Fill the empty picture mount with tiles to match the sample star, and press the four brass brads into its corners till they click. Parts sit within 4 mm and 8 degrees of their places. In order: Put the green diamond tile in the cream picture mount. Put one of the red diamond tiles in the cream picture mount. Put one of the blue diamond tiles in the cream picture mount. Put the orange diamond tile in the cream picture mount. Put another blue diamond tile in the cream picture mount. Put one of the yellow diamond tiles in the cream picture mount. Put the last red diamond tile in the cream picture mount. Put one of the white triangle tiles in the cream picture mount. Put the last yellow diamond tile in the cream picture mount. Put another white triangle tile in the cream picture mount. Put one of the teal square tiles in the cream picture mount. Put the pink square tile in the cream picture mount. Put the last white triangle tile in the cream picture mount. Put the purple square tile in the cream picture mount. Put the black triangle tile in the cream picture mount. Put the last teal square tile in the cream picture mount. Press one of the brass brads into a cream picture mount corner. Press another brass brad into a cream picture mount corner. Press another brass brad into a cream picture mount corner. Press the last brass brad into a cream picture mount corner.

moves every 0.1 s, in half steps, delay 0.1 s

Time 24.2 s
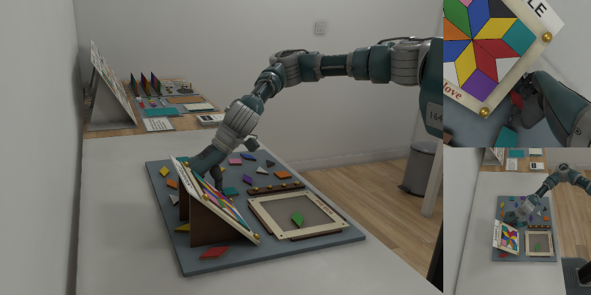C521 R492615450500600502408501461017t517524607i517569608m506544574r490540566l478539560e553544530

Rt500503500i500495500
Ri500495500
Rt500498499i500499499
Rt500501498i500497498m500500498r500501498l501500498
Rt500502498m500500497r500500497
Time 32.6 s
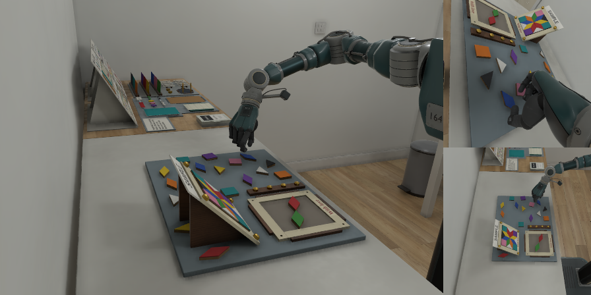C521 R524608517500600502464502407019t517523606i517571607m506544574r490540566l478539560e602531566

R503514497
R505530497
R506534499
R506528499
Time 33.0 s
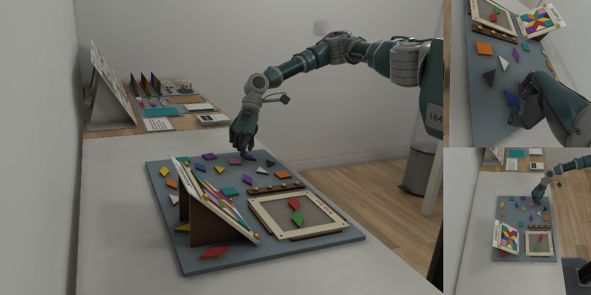C521 R525612516500600502464502407019t517523606i517571607m506544574r490540566l478539560e601531566

R503516497
R503504497
hold
hold
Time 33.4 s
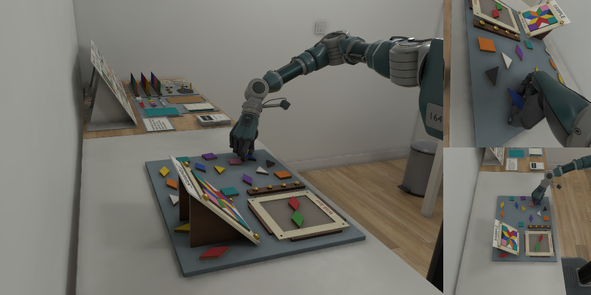C521 R525615516500600502464502407019t517523606i517571607m506544574r490540566l478539560e600532565

Rt500503500i500497500
Rt501505500i501495500
hold
Ri501495500
Ri500495500
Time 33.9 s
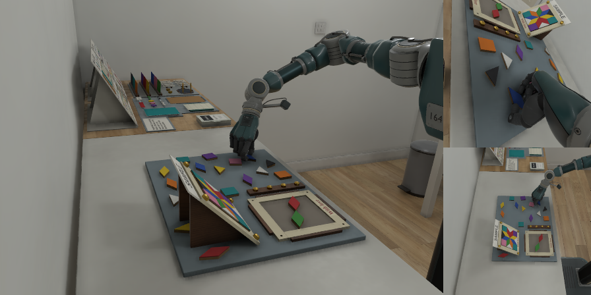C521 R525615516500600502464502407013t517527606i518567608m506544574r490540566l478539560e600531565

Rt500498500i500499500
Rt500501499i500498499m500500499r500500499l501501499
Rm500500497r500500497l501501497
R502496500t500505499i500496499
R503480497t500504499i501496499m500500497r500500497l500500497
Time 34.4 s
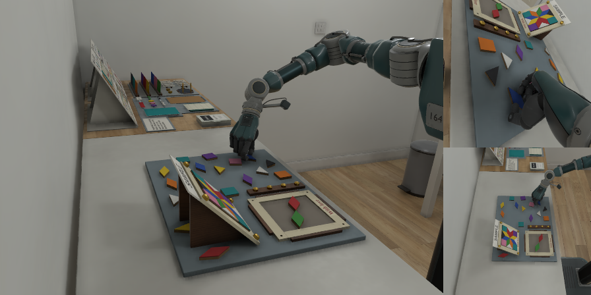C521 R525615516500600502464502407012t517527606i518565608m506544572r490540564l479539558e600531565

R504464489500496500500m500500497r500500497
R510458463500482500500t500504498i501495498m500500497r500500497l500500498
R515462433500466500500m500500497r500500497l500501498
R517476414500456500500
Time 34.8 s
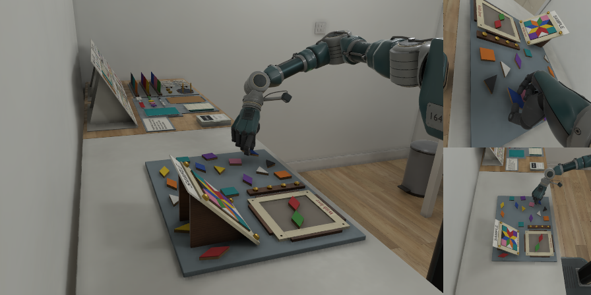C521 R526609513500600502470502405011t517528607i518565608m506544569r490540561l479539555e600531565

R519490403500452498500m500500497r500501498l500501498
R520498401500450498500e428512474
R522500398500448500500e424510466
R522500398500448500500m500501499r499501499e421508459
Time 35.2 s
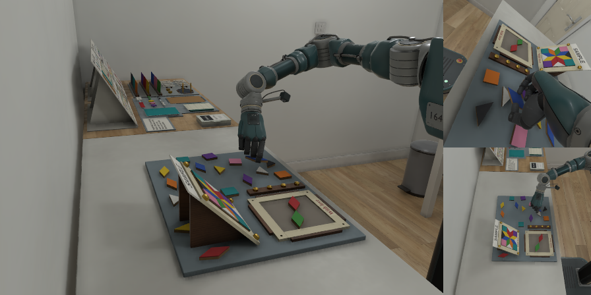C521 R530606490500600501510501400011t517528607i518565608m506544565r491541558l478541553e588534561

R522500400501450498500e419506451
R520498401502450500500e419508443
R520498401500450500500
R522498400500450498500
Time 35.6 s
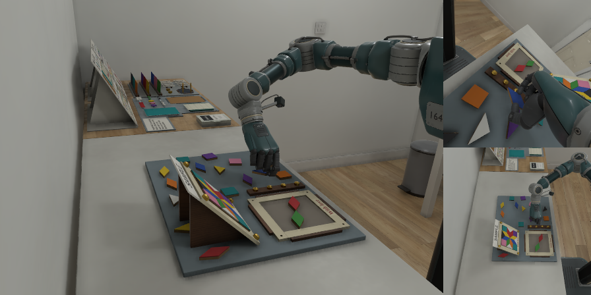C521 R533606468500600502547502412012t517528607i518565608m506545564r490542558l478541552e570535550

R522498400500448498500
R522500400500448500500
R521502403500452500500e433508398
R520504407500456500500e444506400
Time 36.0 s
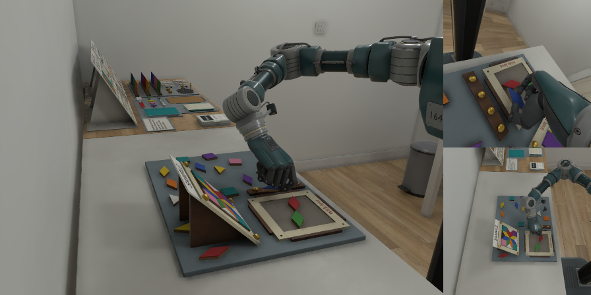C521 R538606447500600502577501437012t517528607i518565608m506545564r490542558l478541552e553539531

R517510416500462500500e455508404
R515518439500476500500e474516432
R510518463e486512458
R506512482499498502500e496510484
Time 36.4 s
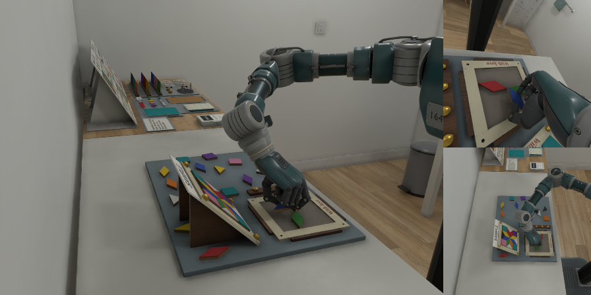C521 R540609431501600502590500456012t517528607i518565608m506545564r490542558l478541552e543541512

Re499506494
R502500500500500500500
hold
hold
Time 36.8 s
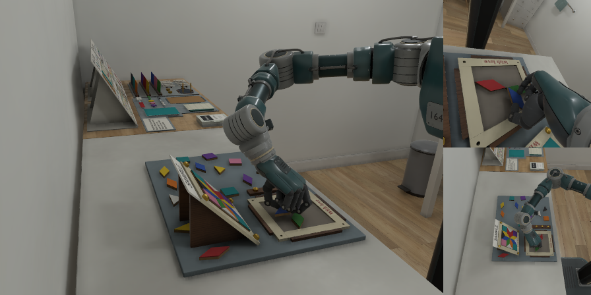C521 R540610430500600502590501457012t517528607i518565608m506545564r490542558l478541552e542542510

R503502495501498498500
R503506493505498495500
R503508493
R501510498
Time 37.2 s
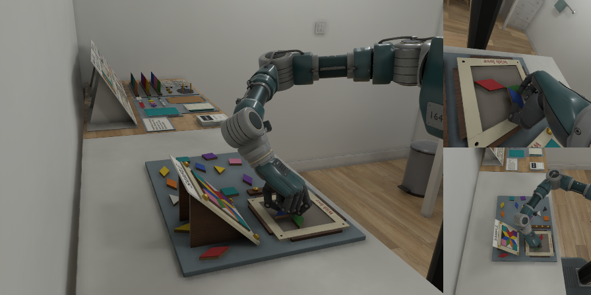C521 R540611429502600504590499457012t517528607i518565608m506545564r490542558l478541552e542542508

hold
R504502499
R506500499
R508500498
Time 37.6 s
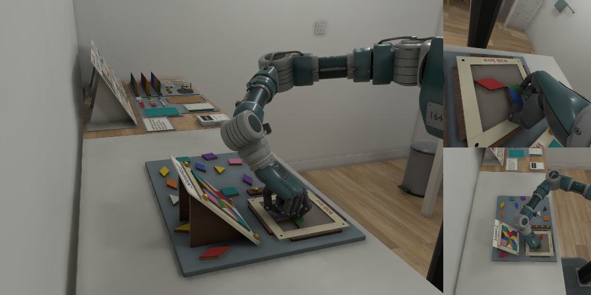C521 R541613429503600504590499457012t517528607i518565608m506545564r490542558l478541552e542543507

hold
hold
R502502500
hold
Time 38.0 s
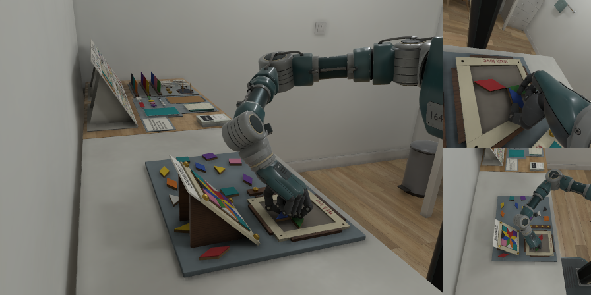C521 R541613429503600504590499457012t517528607i518565608m506545564r490542558l478541552e542543507

hold
hold
Rt500502500i500497499
Rt500499500i500499500
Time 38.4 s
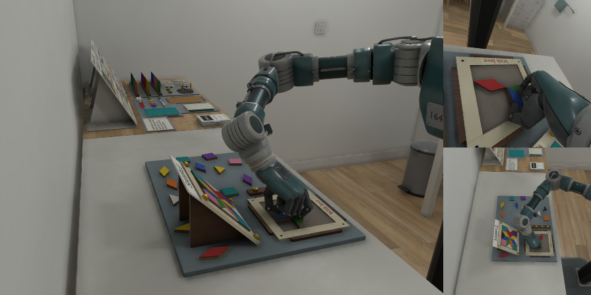C521 R541613429503600504590499457012t517528607i518565608m506545564r490542558l478541552e542543507

Ri500501500
Rt500498500i500502500
Rt500498500i500503500
Rt500497500i500504500
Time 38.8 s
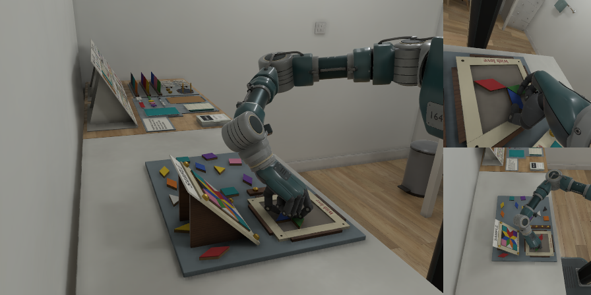C521 R541613429503600504590499457014t517526607i518566608m506545564r490542558l478541552e542543507

Rt499497500i499505500
Ri499505500
Rt500499500
Ri500503500
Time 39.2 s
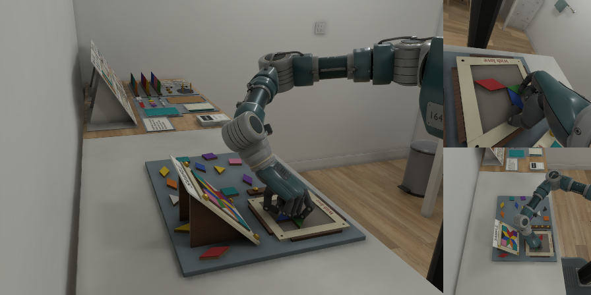C521 R541613429503600504590499457020t517523607i517571608m506545564r490542558l478541552e542543507

R500490502500502500500
R499472506500506500500i500501501
R493464522500522500500i500499500m500499504r500500502l500499502
R481470543500544502500i500498500m500500506r500500504l501498503e525482572
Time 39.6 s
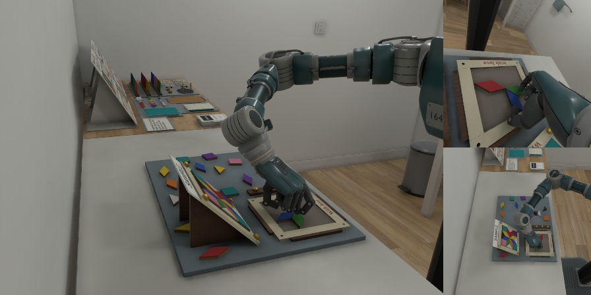C521 R541609430503600504589499454021t517523607i517573608m506545564r490542558l478541553e542542509

R472482558499558502500m500500506r500499503l501499505e538480592
R471490562498564500500m500500505r500500502e546486594
R467496563498566500500i500499500m500499504r500500502l500500503e551492587
R461498560498566500500r500500502e550490575
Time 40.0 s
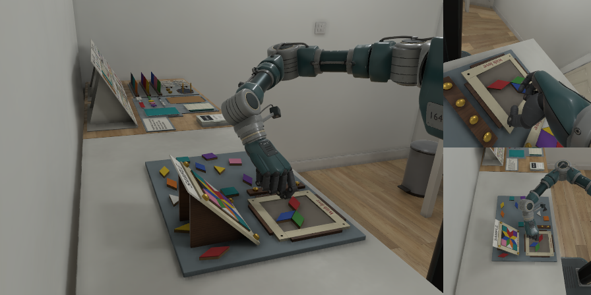C521 R535606441503600502565500424020t517523607i517571608m506544571r490541561l479539557e550538527

R449500555500564500500r500500502l500500502
R433498548500564502500r500500502
R416498538500562502500r500500502
R404498528499556502500
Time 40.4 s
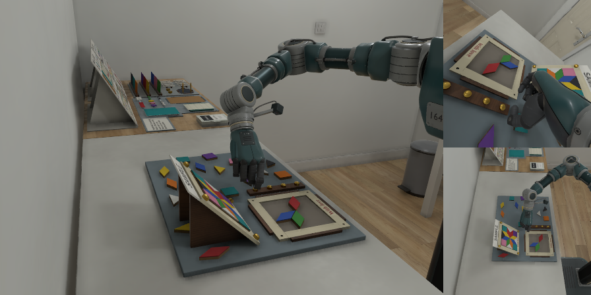C521 R524606454503600501521500402019t517523607i517571608m506543574r490541564l478539559e560537540

R398500522500552502500r500499501
R397498518500550502500r500499501e483496481
R397496516500548502500e478492474
R397498516501548504500e474496469
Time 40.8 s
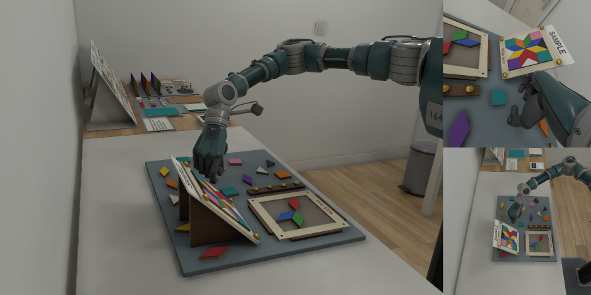C521 R501606459502600500480500402019t517523607i517571608m506543574r490540566l478539560e559536539

R401502517501548504500e474500467
R405504516500544502500e470502460
R422508516500532502500
R445514513502518501500
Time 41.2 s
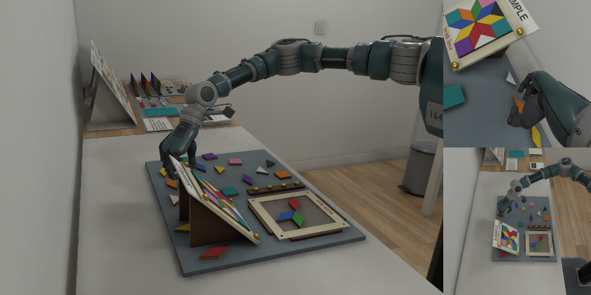C521 R477607464502600500444500417019t517523607i517571608m506543574r490540566l478539560e553536532

R471514509502508501500
hold
hold
hold
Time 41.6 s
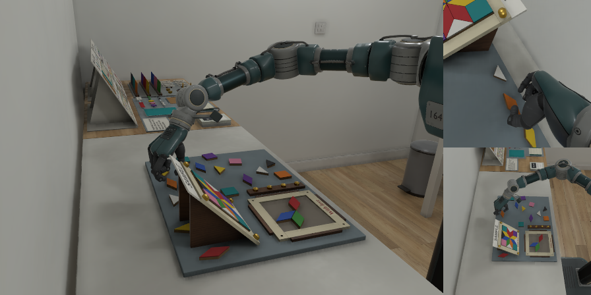C521 R471610466501600500440501420019t517523607i517571608m506543574r490540566l478539560e550537528

R501498498
hold
hold
R505510505
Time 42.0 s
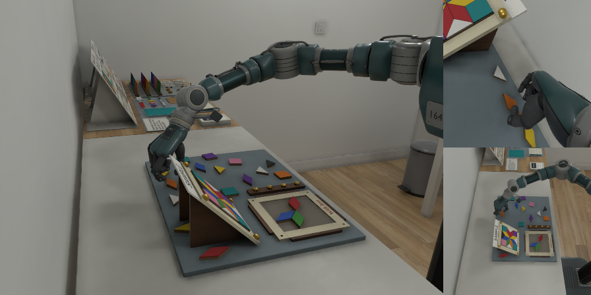C521 R471609466501600500440501420019t517523607i517571608m506543574r490540566l478539560e550537527

R504522509
R504526507
R504524501
R504514499
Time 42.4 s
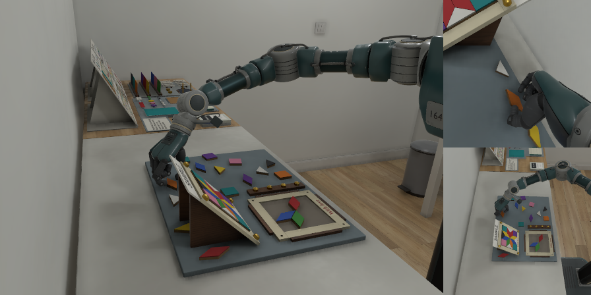C521 R471614468501600500440501420019t517523607i517571608m506543574r490540566l478539560e551539528

hold
R502498500
hold
Rt500503500i500497500
Rt500505500i500495500
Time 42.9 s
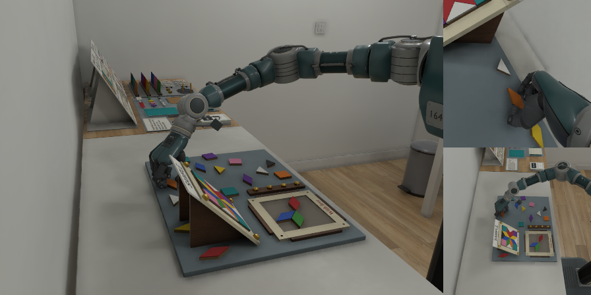C521 R471616468501600500440501420019t517523607i517570608m506543574r490540566l478539560e551540527

Ri500495500
Ri501495500
Rt500502500i501495500
Rt500498499i500499499
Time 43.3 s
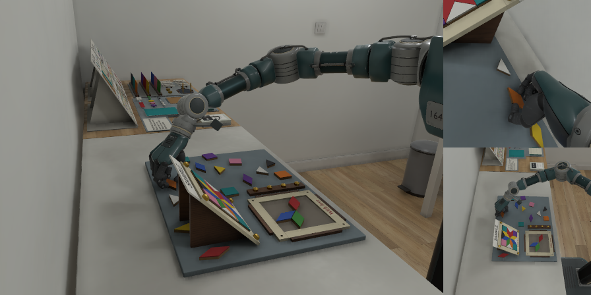C521 R471616468501600500440501420012t517527607i518565608m506543574r490540566l478539560e551540527

Rt500501498i500497498m500500498r500500498l501500498
Rt500502498m500500497r500500497
R504496499t501504499i501496499m500500497r500500497l501500497
R506480499m500500497r500500497
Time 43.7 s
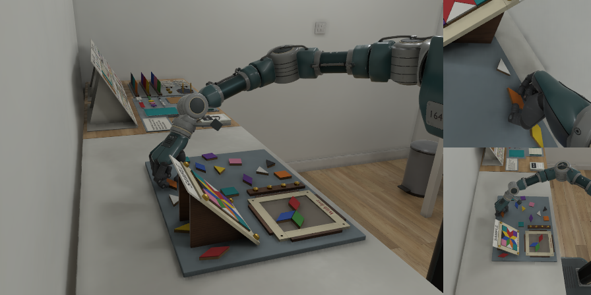C521 R471616468501600500440501420012t517527606i518564608m506543572r490540564l479539558e551540527

R514462497500498502500t500503499m500500497r500500497l500500498
R542456488m500500497r500500497l500500498e517470531
R576462480500496500500m500500497r500500497l500500498e524466540
R595476476500494498500
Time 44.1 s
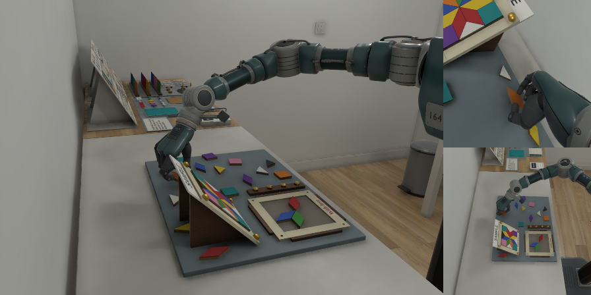C521 R477609466500600501441501419011t518528607i518564608m506543568r490540560l479539555e553536531

R603490474500494498500m500501498r500501498l500501498
R606500471500494498500
R606500471500494500500
R606500471500494500500m500500499r500502499l500501499
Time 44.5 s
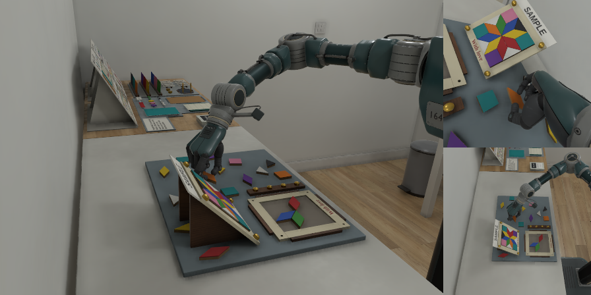C521 R499606461500600500444501417012t518528607i518564608m506544565r490541558l478540553e560532540

R604500472500494498500e522496524
R603500466500494498500e516496515
R601500458500494498500
R595502449500494498500
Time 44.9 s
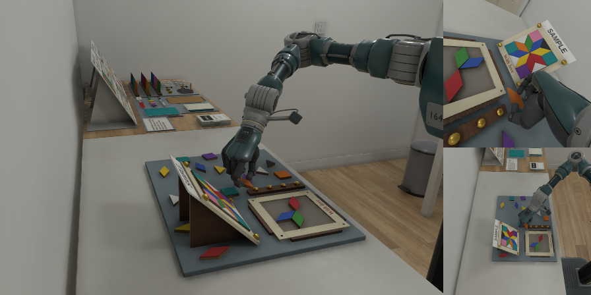C521 R521606454500600500448500415011t518528607i518564608m506544565r490542557l478541552e565532546

R588500438500492498500
R585500431500490498500
R582502430501492498500
R579504432500492500500e459514448
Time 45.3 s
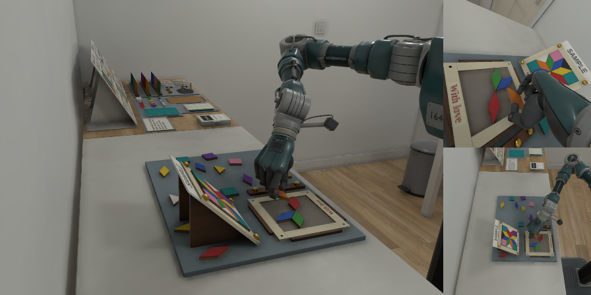C521 R539607440501600500453501412011t518528607i518564608m506544564r490542557l478541552e561534542

R574510440500494500500
R558516456500496500500
R537516473
R520510489
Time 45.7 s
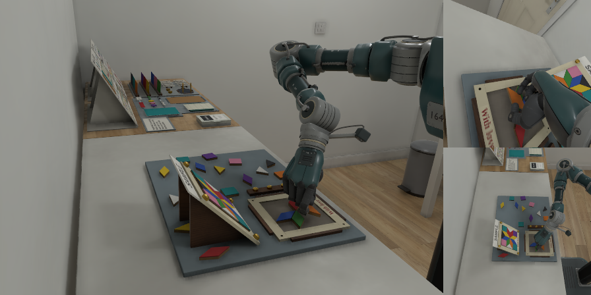C521 R553609429501600500456501410011t518528607i518564608m506544564r490542557l478541552e553538531

hold
hold
hold
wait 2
R498506500503500493500
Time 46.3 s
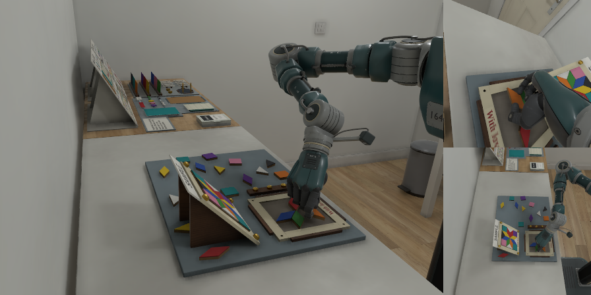C521 R554610428501600500456501410011t518528607i518564608m506544564r490542557l478541552e552540529

R495510503503500487500
R494510501502498489500
R498508500
R502506500500500500500
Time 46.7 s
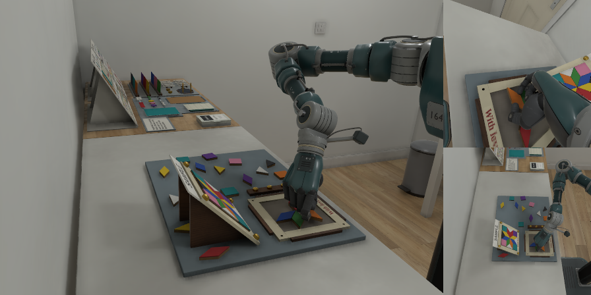C521 R553612429507600501457505410011t518528607i518564608m506544564r490542557l478541552e552539529

hold
R500502498
R498500499
hold
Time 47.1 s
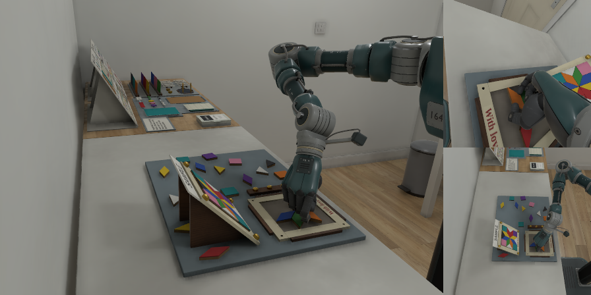C521 R553613429508600501457505410011t518528607i518564608m506544564r490542557l478541552e552540529

hold
R502500500
R502502500
hold
hold
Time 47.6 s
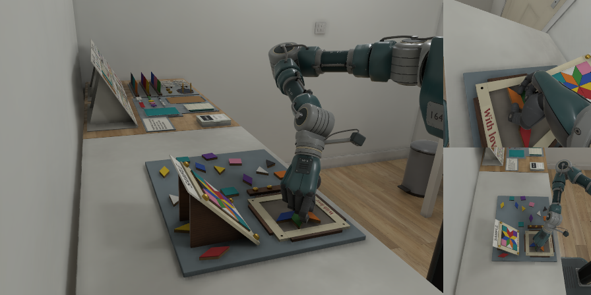C521 R553613429508600501457505410011t518528607i518564608m506544564r490542557l478541552e552540529

hold
Rt500501500i500497499
Rt499500500i500499500
Rt500499500i500501500
Rt500498500i500502500
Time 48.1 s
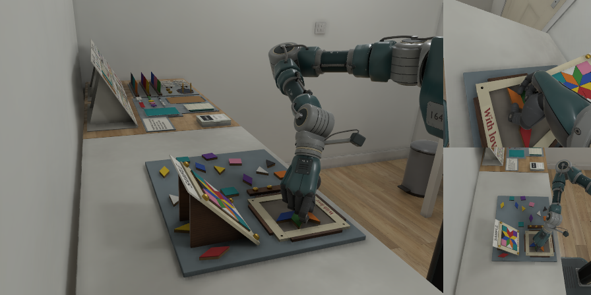C521 R553613429508600501457505410012t518528607i518564608m506544564r490542557l478541552e552540529

Rt500497500i500504500m500500501
Rt499496500i499506500m500499505r500499502l500499503
Ri499504499m500500506r500497504
Rm500500506r500498506
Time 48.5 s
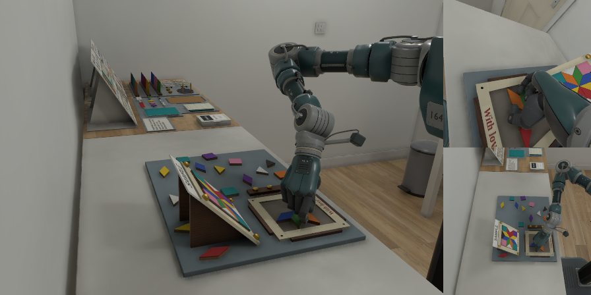C521 R553613429508600501457505410017t517524607i518568608m506544566r490542558l478541553e552540529

Rm500500505l500500502
Rt500500499r500501503
R502490500r500500502l500500502
R499474502r500500502
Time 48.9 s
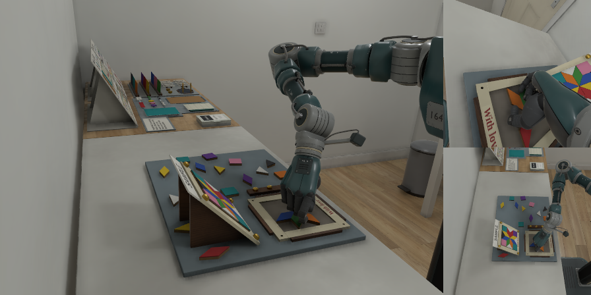C521 R553613429508600501457505410019t517523607i517570607m506543573r490540564l478540556e552540529

R484466518500502502500l501500502
R460470542500504502500l501499503
R442480561500506502500l501499502e540468556
R431490567499506502500
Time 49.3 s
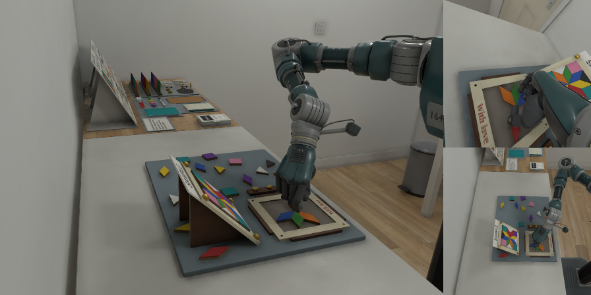C521 R548607433507600501456504410019t517523606i517570607m506544574r490540566l479540559e555535535

R429496568499506502500
R430498570501508504500
R430500572501508504500
R430500570501506504500
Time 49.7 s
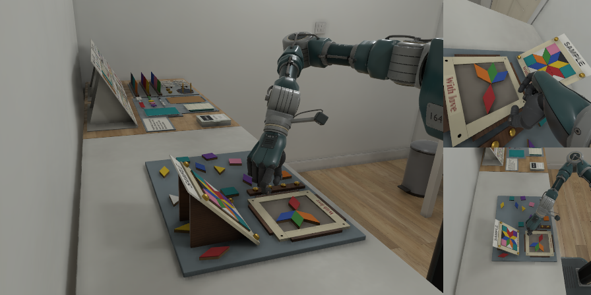C521 R532606449505600501451503413019t517523606i517570607m506544574r490540566l479539560e565532545

R430498570501506504500e526496523
R430498570501506504500e521496518
R428498570501506504500e515498513
R428498570501508504500e510500508
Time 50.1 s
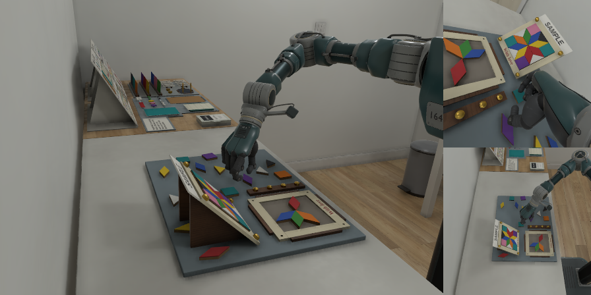C521 R517606465503600501447502415019t517523606i517570607m506544574r490540566l479539560e571531551

R430498572503508503500
R430498572503506503500
R432500569501506504500
R437502564501506504500
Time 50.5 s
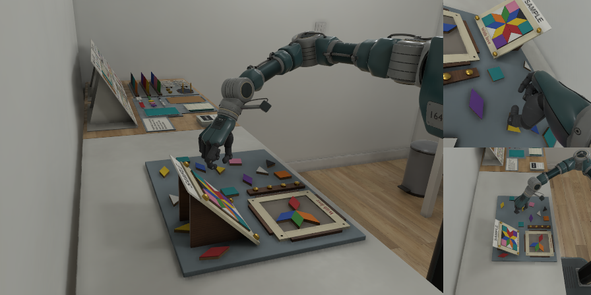C521 R501606481501600501443502418019t517523606i517570607m506544574r490540566l479539560e572532552

R447506553
R462508538500502502500
R480506521
R496502507
